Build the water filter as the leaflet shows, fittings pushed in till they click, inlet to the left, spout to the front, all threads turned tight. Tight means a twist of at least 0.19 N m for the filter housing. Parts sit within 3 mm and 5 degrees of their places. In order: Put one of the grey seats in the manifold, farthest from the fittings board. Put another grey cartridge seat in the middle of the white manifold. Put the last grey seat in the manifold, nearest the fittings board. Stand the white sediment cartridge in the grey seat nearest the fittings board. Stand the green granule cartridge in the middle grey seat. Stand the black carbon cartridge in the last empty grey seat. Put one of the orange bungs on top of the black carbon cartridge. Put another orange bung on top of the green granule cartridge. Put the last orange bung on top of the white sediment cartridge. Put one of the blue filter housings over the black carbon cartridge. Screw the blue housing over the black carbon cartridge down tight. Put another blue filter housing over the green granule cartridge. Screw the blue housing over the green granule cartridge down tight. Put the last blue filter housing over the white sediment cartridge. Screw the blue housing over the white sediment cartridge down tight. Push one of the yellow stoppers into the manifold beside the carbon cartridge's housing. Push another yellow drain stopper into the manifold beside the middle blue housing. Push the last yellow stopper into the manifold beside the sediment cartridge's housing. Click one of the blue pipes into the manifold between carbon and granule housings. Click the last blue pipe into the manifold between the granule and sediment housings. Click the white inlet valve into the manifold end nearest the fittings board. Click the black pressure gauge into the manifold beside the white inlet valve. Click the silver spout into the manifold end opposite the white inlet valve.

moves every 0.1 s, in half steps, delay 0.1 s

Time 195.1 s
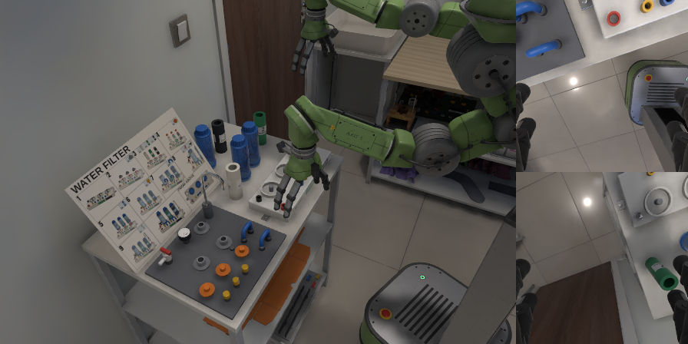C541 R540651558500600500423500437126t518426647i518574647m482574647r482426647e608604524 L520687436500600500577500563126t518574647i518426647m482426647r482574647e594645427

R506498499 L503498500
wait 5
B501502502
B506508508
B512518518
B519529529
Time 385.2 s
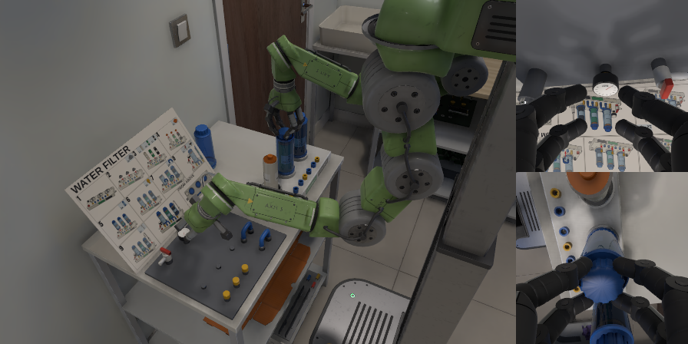C541 R512678498501600500421500561017t519484646i518518646m482517646r482484646e583639482 L445702427456582536436500423028t518522647i518478647m482478647r482522647e548662392

R501496498500518500500i501456470m501456470r501543470
R501496498499516502500i501456470m501456470r501543470
R501496498500516500500i501456470m501456470r501543470
R501496498500518500500i501456470m501456470r501543470
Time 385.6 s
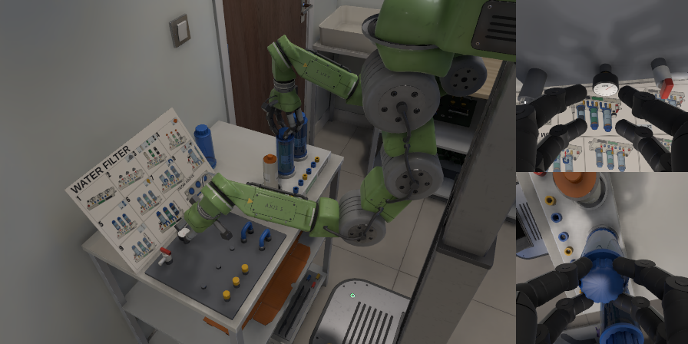C541 R512678498500600500428500569017t519484646i518518646m482517646r482484645e583640482 L445702427456582536436499423028t518522647i518478647m482478647r482522647e548662392

R503498500500496500500t499532482i501456470m501456470r501543470
Ri501456470m501456470r501543470
Ri501455470m501456470r501543470
Ri501455470m501457470r501543470
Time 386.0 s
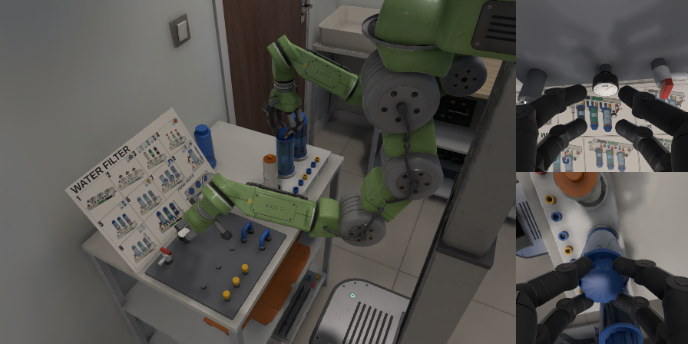C541 R512678498501600500427500568018t519484646i518518646m482516646r482484645e583640482 L445702427456582536436500423028t518522647i518478647m482478647r482522647e548662392

Ri501455470m501457470r501543470
Rt499517492i501474488m501475488r501525488
R501498498t500499500i500499500m500499500r500501500
Ri500501500m500501500r500499500
Rt500499500i500502500m500501500r500499500
Rt500499500i500502500m500501500r500499500
Rt500498500i500502500m500502500r500498500
Rt499491500i500509500m500509500r500491500
Rt499483500i500516500m500517500r500483500
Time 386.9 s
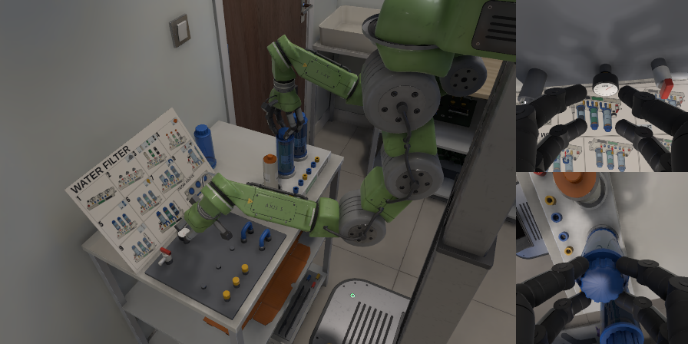C541 R512677498501600500427500569026t519480646i518522646m482520646r482480646e583640482 L445702427456582536436500423028t518522647i518478647m482478647r482522647e548662392

Rt499482500i500518500m500520500r500480500
Rt500489500i500511500m500512500r500487500
Rm500505500r500494500
Ri500501500r500499500
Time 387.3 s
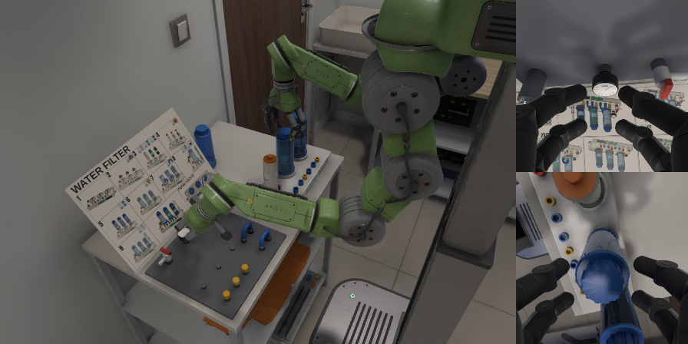C541 R512678498501600500427500569061t519462646i518538646m482538647r482462646e583640482 L444702427456582536436500423028t518522647i518478647m482478647r482522647e548662392

hold
hold
R503490500
R502478501
R493470502500490500500
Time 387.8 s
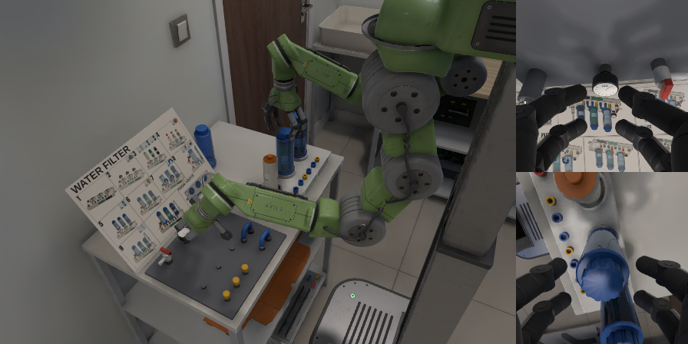C541 R512676498501600500428500569062t519461646i518539646m482539647r482461646e583639482 L445702427456582536436500423028t518522647i518478647m482478647r482522647e548662392

R481466508504472498500
R465468515507452498500
R452474525508438496500
R444478535511432496500
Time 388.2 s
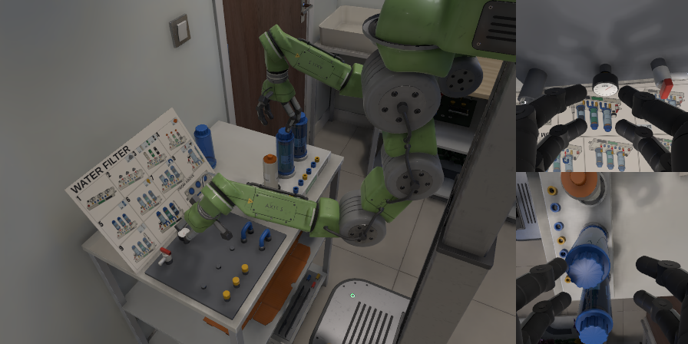C541 R506670501502600504413500548062t519461646i518539646m482539647r482461646e578633483 L445702427456582536436499423028t518522647i518478647m482478647r482522647e548662392

R445482543511428499500
R450488550510428500500
R458492556512428502500e471486518
R463494560512428504500e481492518
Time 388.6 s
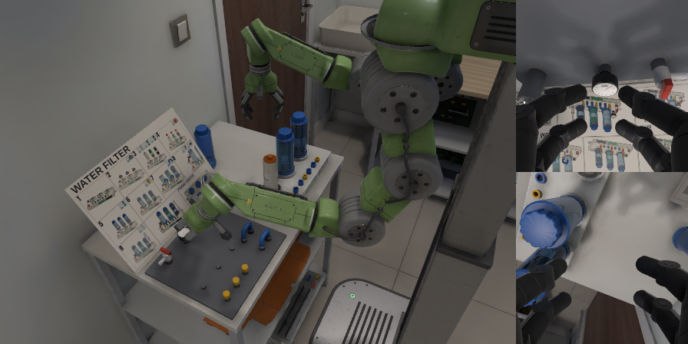C541 R494667511500599512400501498062t519461646i518539646m482539647r482461646e567627486 L444702427456582536436500423028t518522647i518478647m482478647r482522647e548662392

R467496563512428504500e487498520
R470498566512428507500e493504522
R472500567511430509500e498504524
R475502567510430510500e500504526
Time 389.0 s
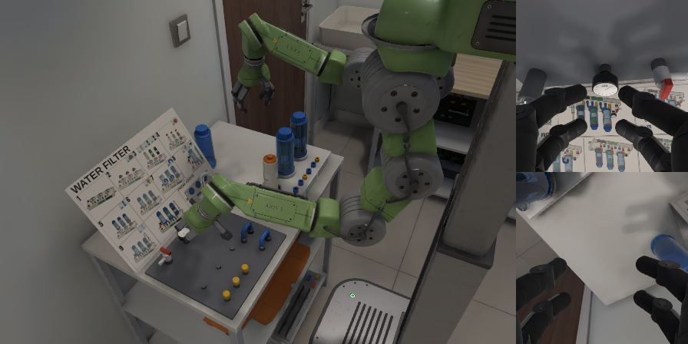C541 R487666525490598517415500447062t519461646i518539646m482539647r482461646e564626490 L445702427456582536436500423028t518522647i518478647m482478647r482522647e548662392

R476502565510428510500
R479504562507428511500
R481506556506430512500
R484510546506436512500
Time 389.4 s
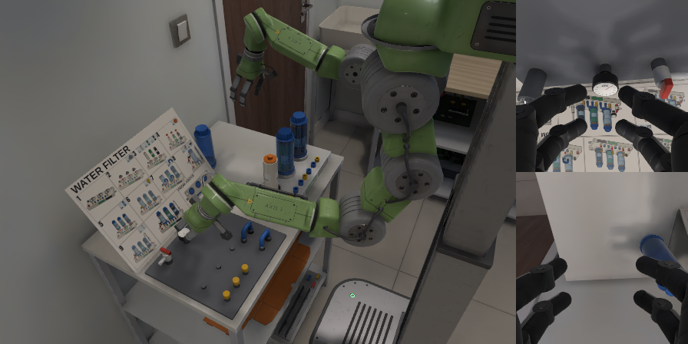C541 R481667538476596512453500412062t519461646i518539646m482539647r482461646e563626496 L445702427456582536436500423028t518522647i518478647m482478647r482522647e548662392

R487510533504444511500
R491510521501458508500
R497510510501474506500
R500506503502486504500
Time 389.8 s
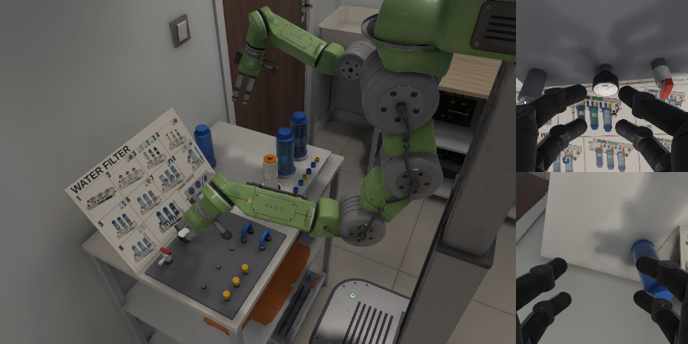C541 R478670544467594503488499401062t519461646i518539646m482539647r482461646e563626501 L445702427456582536436499423028t518522647i518478647m482478647r482522647e548662392

hold
hold
hold
hold
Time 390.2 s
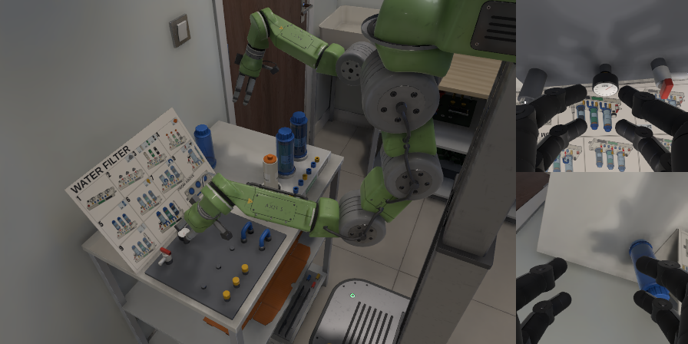C541 R478670544466594503492500400062t519461646i518539646m482539647r482461646e563627502 L445702427456582536436500423028t518522647i518478647m482478647r482522647e548662392

hold
R501502498
R501502498
hold
hold
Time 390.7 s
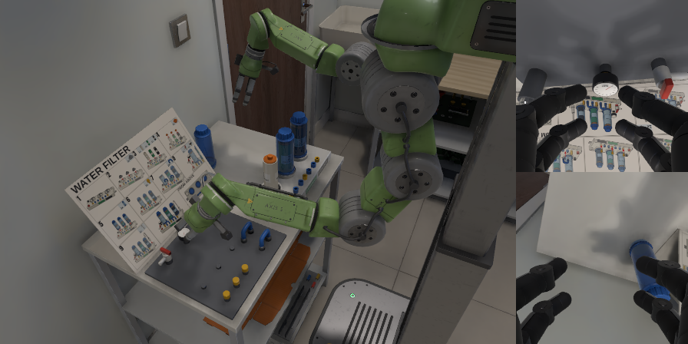C541 R477671544466594503492500400062t519461646i518539646m482539647r482461646e563627502 L445702427456582536436500423028t518522647i518478647m482478647r482522647e548662392

B500498504
B498494517
B497488534
B496482549
B495478560
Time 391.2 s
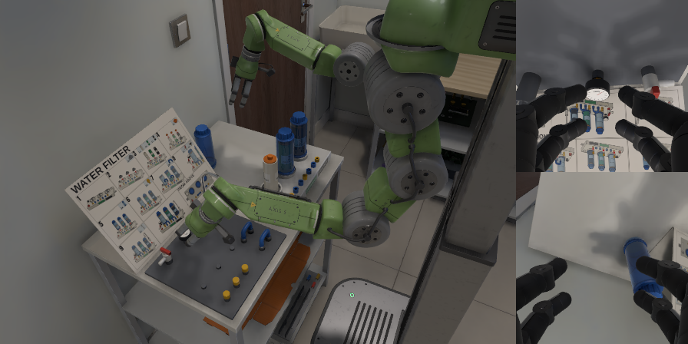C541 R473671540466594501497500400062t519461646i518539646m482539647r482461646e561627502 L446703421454582534440500420028t518522647i518478647m482478647r482522647e551662392

B494476565
B494476565
B495479558
B496483547
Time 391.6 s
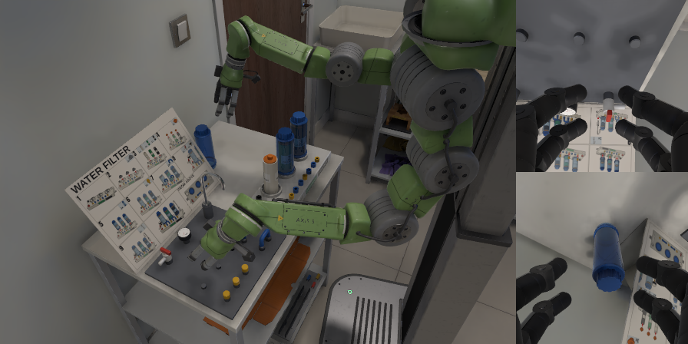C541 R460670522466594494518500402062t519461646i518539646m482539647r482461646e552627502 L458702400448582524458499409028t518522647i518478647m482478647r482522647e568662393

B498489531
B499495514
hold
hold
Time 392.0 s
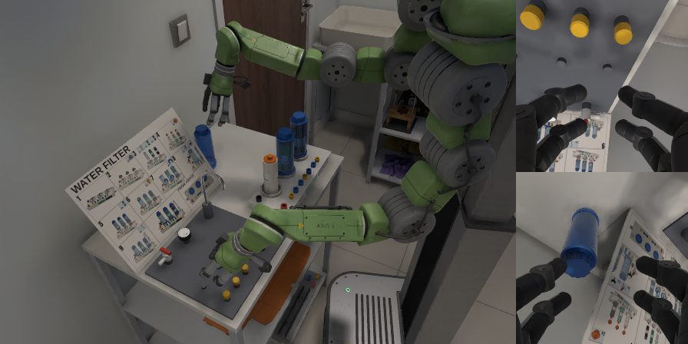C541 R455671514467594491525500403062t519461646i518539646m482539647r482461646e550627502 L463702392446582520465499406028t518522647i518478647m482478647r482522647e571662393

hold
hold
hold
hold
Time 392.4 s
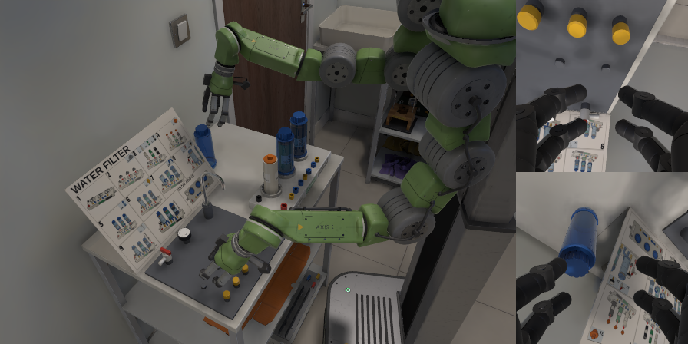C541 R455671514467594492525500403062t519461646i518539646m482539647r482461646e550627502 L462702392446582520465500406028t518522647i518478647m482478647r482522647e572662393

hold
hold
hold
R498494503
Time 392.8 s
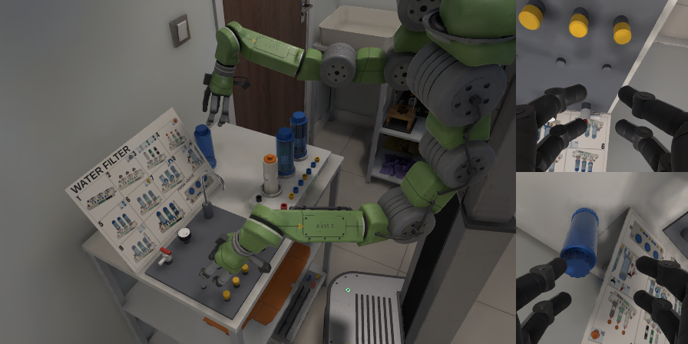C541 R455671514467594491525500403062t519461646i518539646m482539647r482461646e550627502 L462702392446582520465499406028t518522647i518478647m482478647r482522647e572662393

R488490508
R472500519
R457514525
R456524526
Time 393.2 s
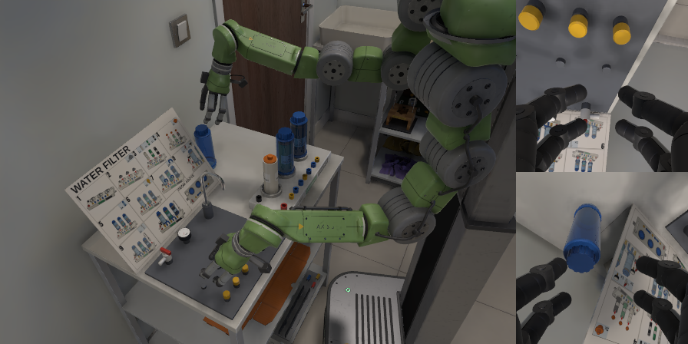C541 R452670516467594491525500403062t519461646i518539646m482539647r482461646e547625503 L463702392446582520465500406028t518522647i518478647m482478647r482522647e572662393

R463528521
R479526514
R492518507
hold
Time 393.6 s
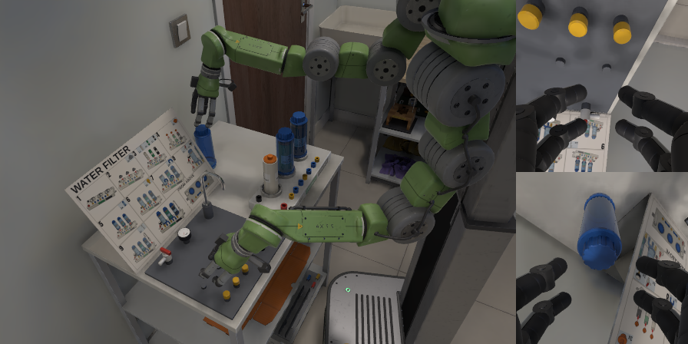C541 R444677521467594491525500403062t519461646i518539646m482539647r482461646e539624506 L462702392446582520465499406028t518522647i518478647m482478647r482522647e572662393

hold
R503498500500498500500
hold
R502500501500500500500
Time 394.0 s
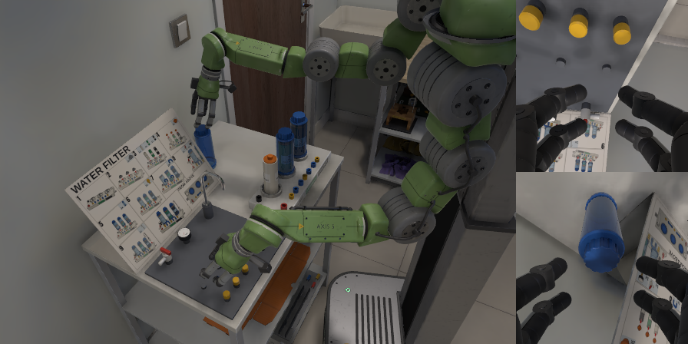C541 R444677521467594491526500403062t519461646i518539646m482539647r482461646e539624506 L463702392446582520465499406028t518522647i518478647m482478647r482522647e572662393

R503502500
R503512500
R503524500
R503542500
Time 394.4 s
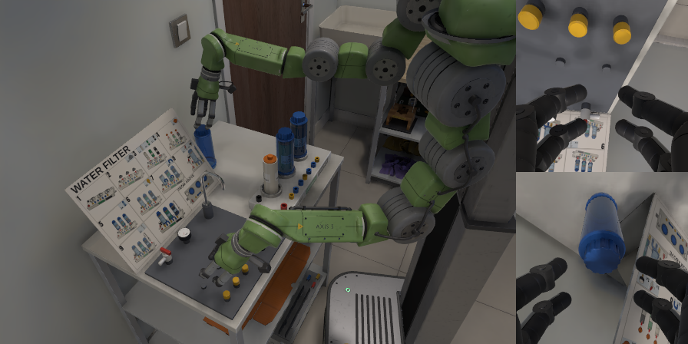C541 R444678521467594491526500403062t519461646i518539646m482539647r482461646e539624506 L462702392446582520465500406028t518522647i518478647m482478647r482522647e572662393

R500552500
R501558498
R502552501
R503540500
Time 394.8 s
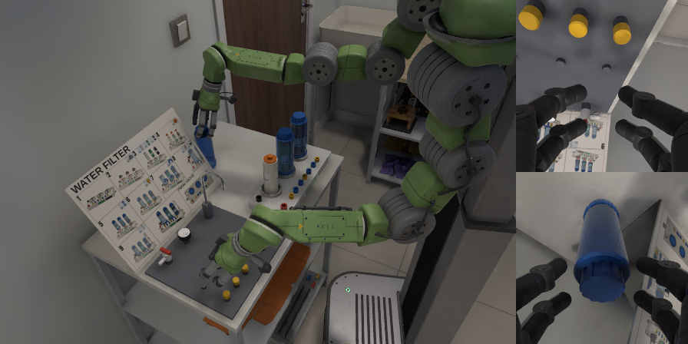C541 R443691521467594491526500403062t519461646i518539646m482539647r482461646e539629506 L462702392446582520465499406028t518522647i518478647m482478647r482522647e572662393

R503524500
R503512500
R503502500
hold
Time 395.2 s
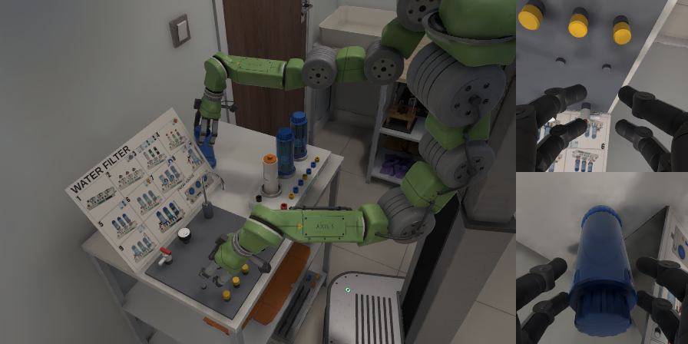C541 R443696521467594491526500403062t519461646i518539646m482539647r482461646e539630506 L463702392446582520465499406028t518522647i518478647m482478647r482522647e572662393

hold
Rt500503500i500497500m500497500r500503500
Rt500505500i500495500m500495500r500505500
Rt500505500i500495500m500495500r500505500
Rt500505500i500495500m500495500r500505500
Rt500505500i500495500m500495500r500505500
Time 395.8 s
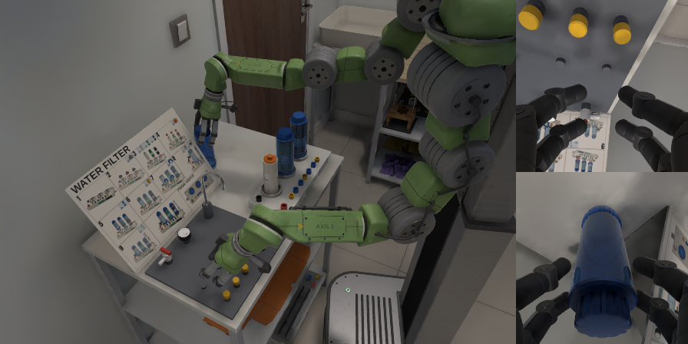C541 R443696521467594491526500403053t519466646i518535646m482535647r482465646e539630506 L462702392446582520465499406028t518522647i518478647m482478647r482522647e572662393

Rt500505500i500495500m500495500r500505500
Rt500505500i500495500m500495500r500505500
Rt499500500i500499500m500499500r500501500
Rt500506499i500490498m500490498r500509498
Rt500513497i500480495m500480495r500519495
R503496500t500519495i500474492m500474492r500526492
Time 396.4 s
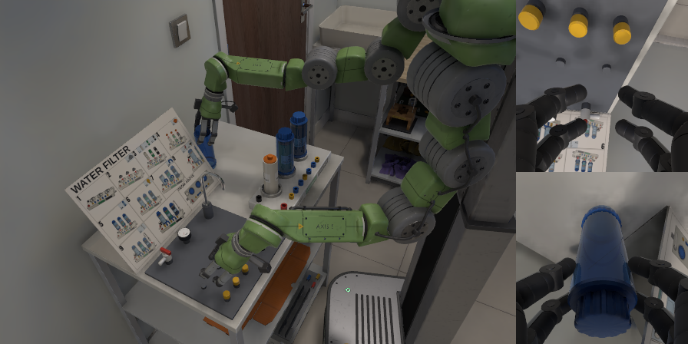C541 R443695521467594491526500403046t518470647i518531647m482530647r482470647e539630506 L463702392446582520465499406028t518522647i518478647m482478647r482522647e572662393

R503486500t500518494
R506470499r500524492
R518446494
R537428486i500475492m500476492
